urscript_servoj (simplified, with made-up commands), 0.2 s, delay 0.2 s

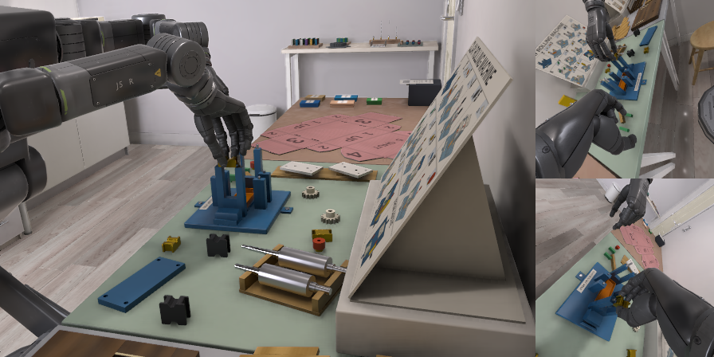R joints 91 28 -82 94 95 -55 -32, 512 22 127, 19 6 -98, -1 100 5, 14, tips 15 32 124, 21 61 126, 3 62 125, -12 69 122, -28 57 109. L joints 96 84 -90 132 91 -52 -3, 378 250 118, 1 0 -100, -65 76 -1, 27, tips 15 -18 124, 15 -76 125, 7 -44 74, -10 -40 66, -21 -39 59. Torso joints 206. Base. Camera 844 -795 402, -28 90 -34, 96 28 -5
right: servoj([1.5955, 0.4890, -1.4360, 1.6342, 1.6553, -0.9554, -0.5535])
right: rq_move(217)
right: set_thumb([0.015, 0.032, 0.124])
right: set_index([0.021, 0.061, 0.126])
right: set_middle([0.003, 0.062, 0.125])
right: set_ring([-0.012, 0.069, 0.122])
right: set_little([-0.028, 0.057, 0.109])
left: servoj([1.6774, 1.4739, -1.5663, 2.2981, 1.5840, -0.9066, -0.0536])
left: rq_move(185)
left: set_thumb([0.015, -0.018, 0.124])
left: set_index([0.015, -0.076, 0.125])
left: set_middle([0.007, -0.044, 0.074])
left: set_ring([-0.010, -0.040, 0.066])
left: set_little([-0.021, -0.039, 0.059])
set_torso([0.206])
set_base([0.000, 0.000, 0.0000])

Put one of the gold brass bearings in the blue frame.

right: servoj([1.5891, 0.4876, -1.4390, 1.6343, 1.6486, -0.9515, -0.5565])
right: rq_move(255)
right: set_thumb([0.017, 0.053, 0.116])
right: set_index([0.020, 0.049, 0.122])
right: set_middle([0.004, 0.055, 0.122])
left: set_ring([-0.010, -0.041, 0.066])
set_base([0.000, 0.000, 0.0001])
